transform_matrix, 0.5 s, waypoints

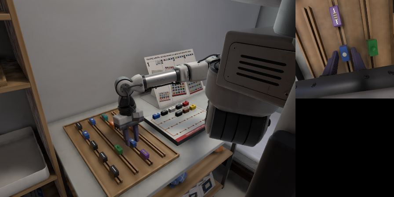R 587 30 40, -20 0 -98, -1 100 0, 32. Base. Camera 96 345 522, 70 -56 -45, -61 -79 2
matrix: -0.980 -0.009 -0.199 0.587 -0.009 1.000 -0.001 0.030 0.199 0.001 -0.980 0.040; gripper: 0.032
base: 0.000 0.000 0.000

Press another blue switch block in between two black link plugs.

matrix: -0.980 -0.009 -0.198 0.587 -0.009 1.000 -0.001 0.029 0.198 0.001 -0.980 0.038; gripper: 0.000
